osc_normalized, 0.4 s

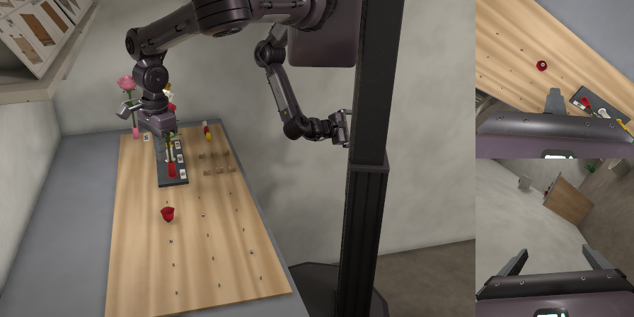R -102 -289 884, -82 -55 -18, -21 57 -79, 110. L 424 337 1054, 0 0 -100, 80 -60 0, 0. Base. Camera 13 1258 1552, 20 -86 -46, -98 -21 -4

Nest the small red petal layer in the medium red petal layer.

[0.000, 0.000, 0.000, 0.000, 0.000, 0.000, -1.00, -0.093, 0.266, -0.408, 0.000, 0.000, 0.000, 0.99, 0.000, 0.000, 0.000]
